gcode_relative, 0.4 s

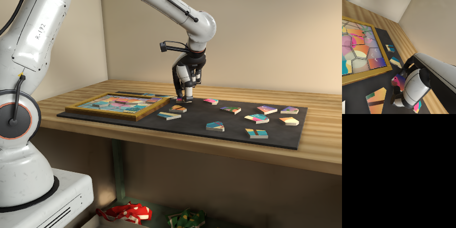R 648 -168 19, 0 0 -100, 80 60 0, 25, tips 24 33 155, 24 97 156, 9 62 92, -14 58 82, -31 58 74. Camera -385 -569 309, 88 38 -29, 39 -92 -3

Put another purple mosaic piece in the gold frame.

G91 G1 X-7.9 Y37.1 Z18.4 A0.1 B0.1 C-7.9 S10.9
M100 (middle) 0.0 1.5 -2.4
M100 (ring) 0.3 1.9 -2.3
M100 (little) -0.3 0.6 -1.1
